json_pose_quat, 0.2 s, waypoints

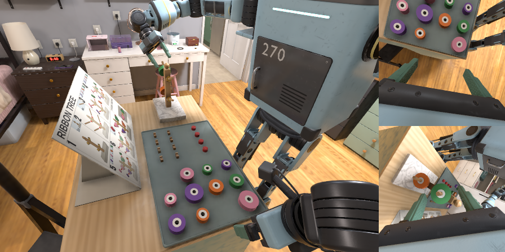R 332 -462 229, -26 68 -68, -62 42 66, 72. L 403 292 136, -10 -39 -92, -99 14 5, 105. Base. Camera 637 368 530, -39 -68 -62, -88 47 4
{"right": {"position": [0.332, -0.462, 0.229], "rotation": [0.015, -0.359, 0.843, 0.399], "gripper": 0.072}, "left": {"position": [0.403, 0.292, 0.136], "rotation": [0.168, 0.646, -0.735, 0.117], "gripper": 0.105}, "base": [0.000, 0.000, 0.000]}

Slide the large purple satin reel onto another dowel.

{"right": {"position": [0.329, -0.486, 0.250], "rotation": [0.012, -0.357, 0.843, 0.402]}, "left": {"position": [0.419, 0.251, 0.108], "rotation": [0.167, 0.690, -0.696, 0.110], "gripper": 0.072}}
